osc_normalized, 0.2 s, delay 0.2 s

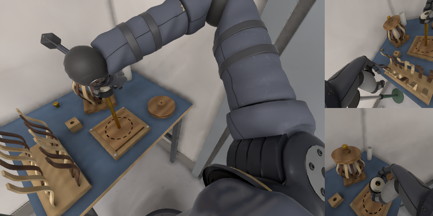R 531 -126 262, 41 22 -88, 48 -88 0, 49, tips 16 13 125, 24 77 126, 6 78 125, -10 43 56, -22 42 51. L 490 211 310, 0 0 -100, -95 32 0, 11, tips 15 -29 124, 15 -65 125, 6 -44 74, -10 -40 66, -22 -39 60. Base. Camera 113 -49 570, 53 -42 -73, -62 -79 0

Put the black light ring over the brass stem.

[0.000, 0.000, -0.004, 0.000, 0.000, 0.000, 0.27, 0.000, 0.000, 0.000, 0.000, 0.000, 0.000, 0.000, 0.000, 0.000, 0.000, 0.000, 0.000, 0.000, 0.000, 0.000, 0.000, 0.000, 0.000, 0.000, 0.000, 0.000, 0.77, 0.000, 0.000, 0.000, 0.000, 0.000, 0.000, 0.000, 0.000, 0.000, 0.000, 0.000, 0.000, 0.000, 0.000, 0.000, 0.000, 0.000, 0.000]
